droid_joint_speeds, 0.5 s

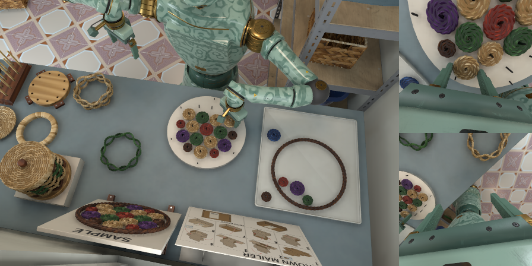R joints 147 51 -85 119 -102 136 -137, 397 -210 281, 1 0 -100, -33 -94 0, 110. L joints 105 62 -83 134 129 -115 80, 424 243 55, 1 1 -100, -50 -87 -1, 57. Torso joints 154. Base. Camera 965 332 1140, -37 -16 -92, -37 93 -1

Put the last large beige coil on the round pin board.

[0.00, 0.00, 0.00, 0.00, 0.00, 0.00, 0.00, 0.00, -0.08, 0.01, -0.01, 0.00, -0.10, 0.05, -0.03, 0.55, 0.000, 0.000, 0.000, 0.000]
